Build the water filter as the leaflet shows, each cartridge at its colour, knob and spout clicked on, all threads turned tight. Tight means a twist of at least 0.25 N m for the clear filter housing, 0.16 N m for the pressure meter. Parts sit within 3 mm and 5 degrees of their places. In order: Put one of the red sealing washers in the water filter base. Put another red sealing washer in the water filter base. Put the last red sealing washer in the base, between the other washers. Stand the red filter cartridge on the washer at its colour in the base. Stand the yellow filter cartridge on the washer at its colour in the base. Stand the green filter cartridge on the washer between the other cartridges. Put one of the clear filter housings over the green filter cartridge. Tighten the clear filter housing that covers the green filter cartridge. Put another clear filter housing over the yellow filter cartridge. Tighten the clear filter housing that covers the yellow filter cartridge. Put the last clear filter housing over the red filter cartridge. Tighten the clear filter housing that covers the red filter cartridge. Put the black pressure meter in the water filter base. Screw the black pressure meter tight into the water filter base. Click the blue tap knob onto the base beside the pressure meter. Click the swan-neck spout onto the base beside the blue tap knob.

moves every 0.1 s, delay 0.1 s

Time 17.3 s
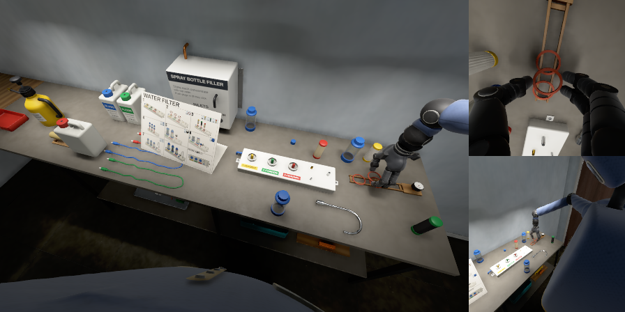C552 R657692368501600500491500400053t500462676i515537678m485538678e686551279

R448490509500492500500
R447491510500492500500e484495529
R447491510499493500500e482493532
R448490509499493500500e481496530
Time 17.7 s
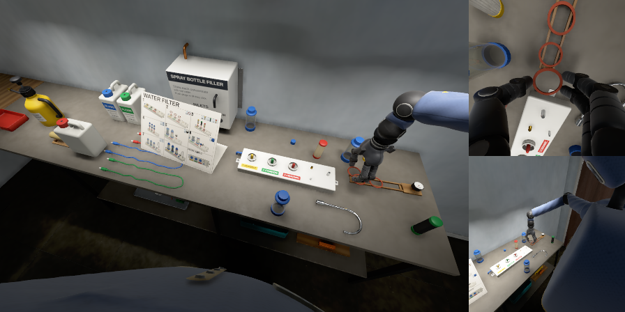C552 R637689372500600501501501400053t500462676i515537678m485538678e680549290

R448490509500493501500e481499528
R448491509500493501500e480499528
R448490510500493500500
R448492509500493500500
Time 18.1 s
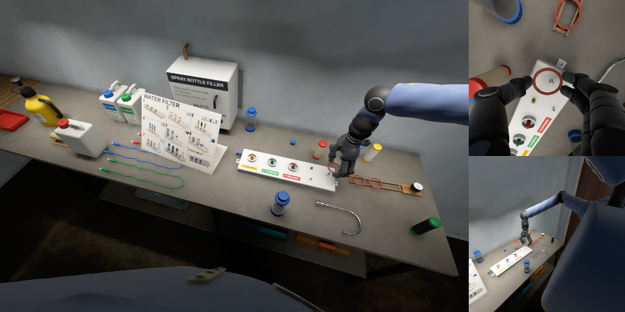C552 R612686377500600500513500401053t500462676i515537678m485538678e672548303

R447490510500493500500
R447490509500493500500e472498530
R448491509500493501500e472498528
R452497508500493501500
